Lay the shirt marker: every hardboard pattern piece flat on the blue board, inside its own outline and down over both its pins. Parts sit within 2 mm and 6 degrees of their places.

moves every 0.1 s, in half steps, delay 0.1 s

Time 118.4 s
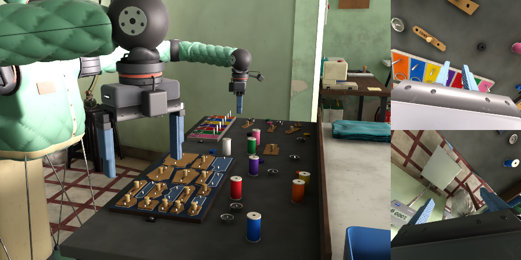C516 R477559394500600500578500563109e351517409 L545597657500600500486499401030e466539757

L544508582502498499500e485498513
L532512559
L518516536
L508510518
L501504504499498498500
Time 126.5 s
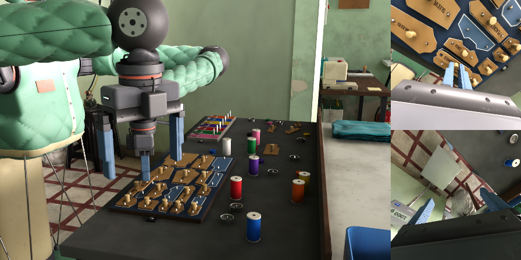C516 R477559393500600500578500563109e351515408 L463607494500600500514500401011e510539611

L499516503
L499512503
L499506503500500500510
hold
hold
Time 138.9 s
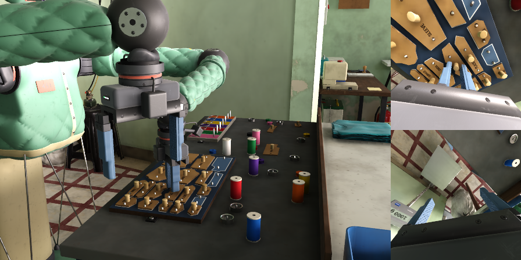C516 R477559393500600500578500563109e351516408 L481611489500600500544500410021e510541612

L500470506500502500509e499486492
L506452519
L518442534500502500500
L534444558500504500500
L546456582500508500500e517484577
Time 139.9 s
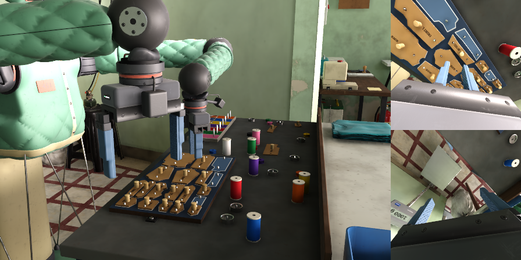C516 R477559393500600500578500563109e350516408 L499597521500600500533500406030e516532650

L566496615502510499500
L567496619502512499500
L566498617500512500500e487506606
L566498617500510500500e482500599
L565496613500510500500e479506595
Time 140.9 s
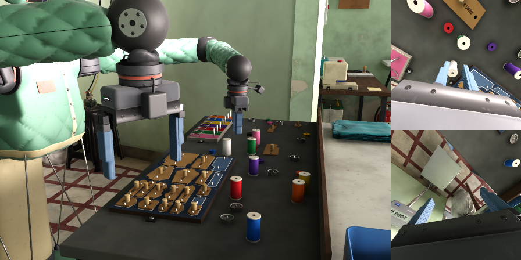C516 R477559393500600500578500563109e351516408 L535597582500600500514500401030e504534707

L564498618500512500500e466510570
L566498617500512500500e466512564
L566498617499510498500e468504555
L566502617501510497500e468508551
L565494613502512499500e473506540
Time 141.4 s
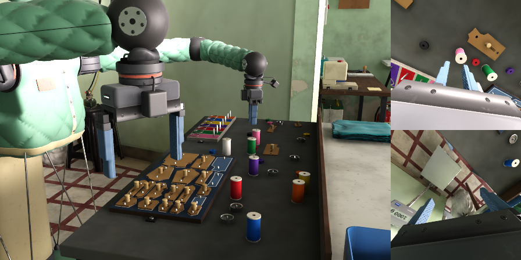C516 R476559393500600500578500563109e350516408 L551597609500600500504500400030e495535723

L565496613500512500500e473506539
L564498616500510500500e475504533
L562500612500510500500e481508525
L560496604502510499500e487504517
L547508584501508497500e494508508
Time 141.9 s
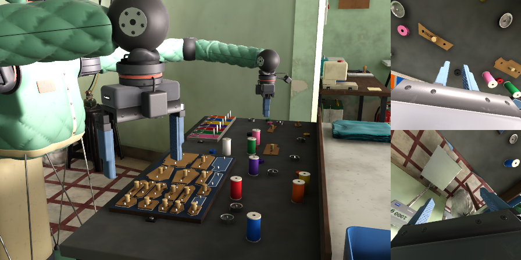C516 R477559393500600500578500563109e351516408 L568597639499600499494499400030e486536736

L534514565501506497500e497506503
L519514538500504500500e506508494
L509510516e508510491
L501504504e509502489
Le511504488
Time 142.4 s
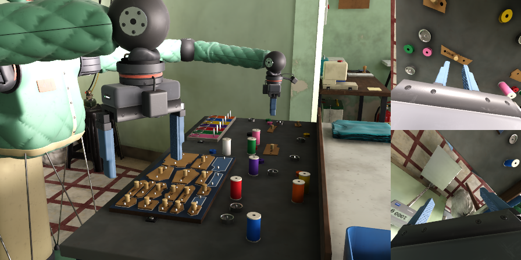C516 R477559394500600500578500563109e351516408 L577601654500600500489500401030e483537740

hold
hold
L498498501
hold
L497498499
L497498497
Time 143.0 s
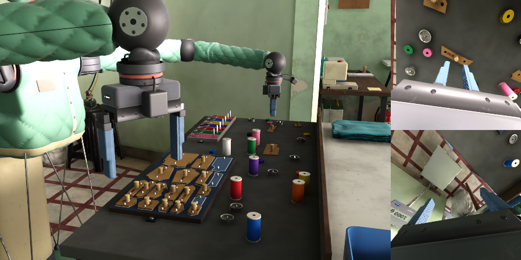C516 R477559394500600500578500563109e351516408 L577601654500600500489500401030e483537740

hold
hold
hold
L498506501
L498518501
L498534501
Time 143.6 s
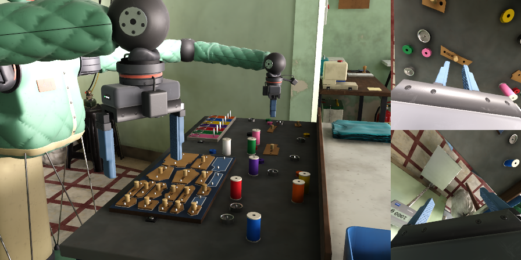C516 R477559394500600500578500563109e351516408 L577603654500600500489500401030e483538740

L498540501
L498540501
L498534501
L498522501
L498512501499500498470
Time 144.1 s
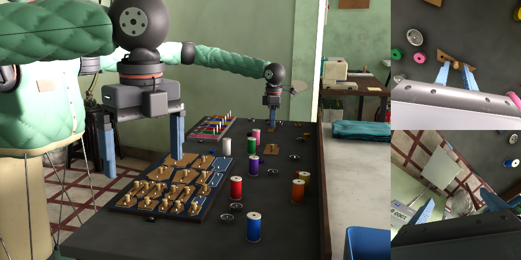C516 R477559394500600500578500563109e351516408 L577613654500600500489500401030e484541739

hold
L498498501
hold
L498494501
L498484501e511494488
L497470499e511490488
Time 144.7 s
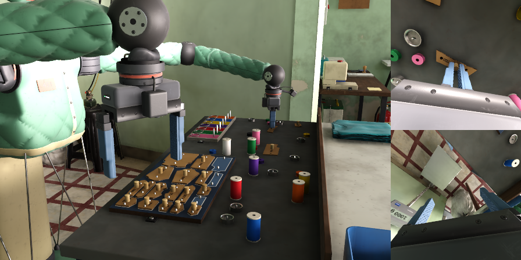C516 R477559394500600500578500563109e351516408 L577614654500600500489500401011e484541739

L497448497e511488490
L496432493500496500500e509486489
L489424480500486500500e515484482
L479428463501476502500e520486477
L468446435501460502500e525486468
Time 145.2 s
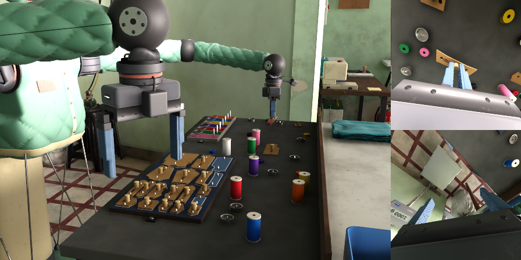C516 R477559394500600500578500563109e351516408 L576601652500600500494500400011e483537739

L459468415500444500500e534490457
L451484396500434500500e537492452
L444494388500428500500
L442496382500422500500
L443498384500422500500
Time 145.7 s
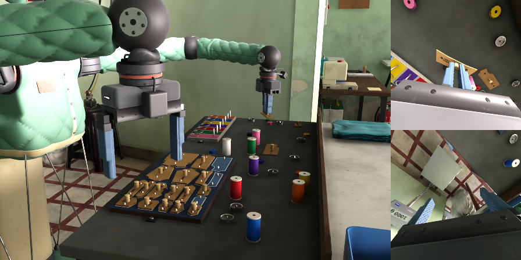C516 R477559393500600500578500563109e351516408 L564593625500600500550500413011e492534728

L443498384498422501500e547494425
L443498384498424501500
L443496384500424500500
L443498384500424500500
L443498384498422501500e544498405
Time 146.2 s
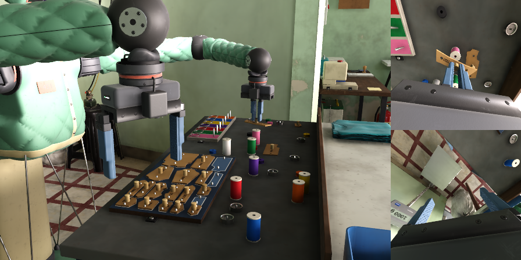C516 R477559393500600500578500563109e351516408 L551593597500600500591500459011e500533714

L445498385498422501500e541494402
L443496384498422501500e539496396
L443498386500422500500e536504393
L443496384500422500500e532500388
L445498385500422500500e527496386
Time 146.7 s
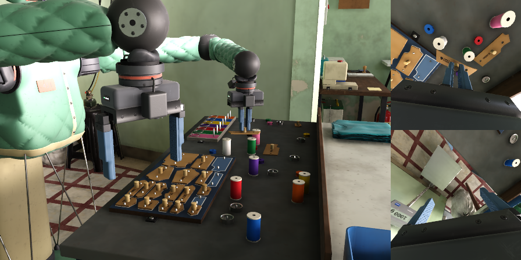C516 R477559393500600500578500563109e350516408 L536593566500600500596500529011e510531690

L444498384498422501500
L445496385497422499500
L444500388497424499500e513504382
L444504388500424500500e508504379
L446514394500428500500e503510377
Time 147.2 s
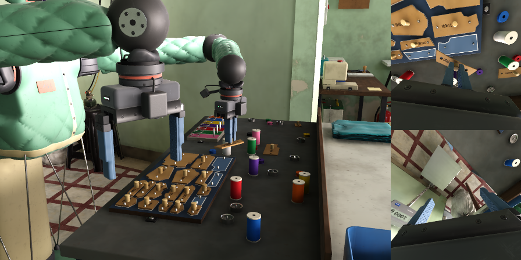C516 R477559393500600500578500563109e350515408 L520594532500600500548500588011e516529655

L452528406498436501500e499518395
L463536426497448499500e497528415
L475536451497464499500e496528438
L488528477498480501500e498526461
L496518493
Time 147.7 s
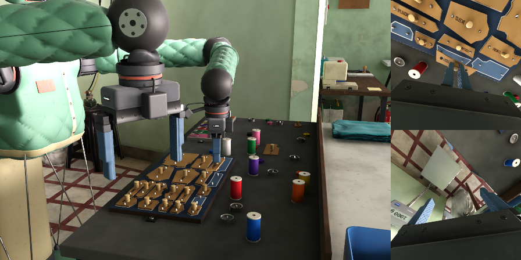C516 R477559393500600500578500563109e351516408 L510602511500600500503500600011e515533637

L498506501500498500500
L496500501
hold
L499498503
hold
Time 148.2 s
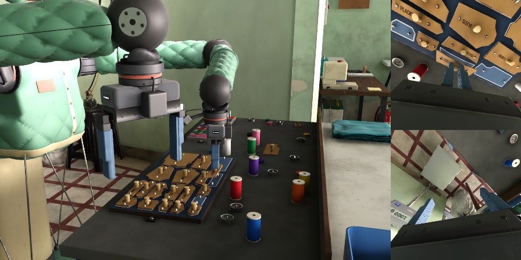C516 R476559393500600500578500563109e350516408 L510604510500600500501500600011e515534636

hold
L499496504
L500496506
hold
hold
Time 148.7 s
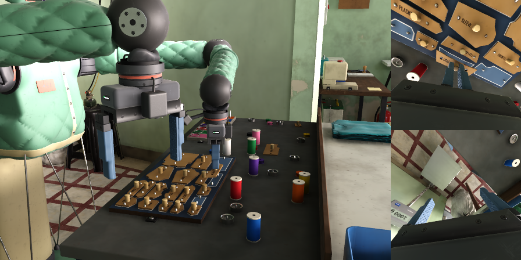C516 R477559393500600500578500563109e350516408 L510604511500600500501500600011e515534637

hold
L499504503
L499510503
L499518503
L499520503
L499518503
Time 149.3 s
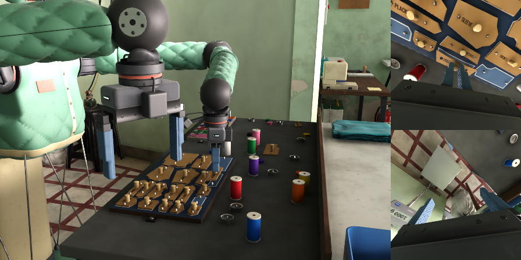C516 R477559393500600500578500563109e350516408 L510608511500600500501500600011e515536637

L499514503
L499510503
L499506503500500500510
hold
L499498503
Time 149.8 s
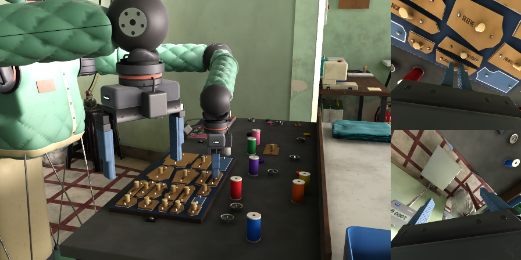C516 R477559393500600500578500563109e350516408 L510611511500600500501500600021e515538637

hold
L499496503
L499484503
L501468504499500498509
L506450513e499478498
L515442525
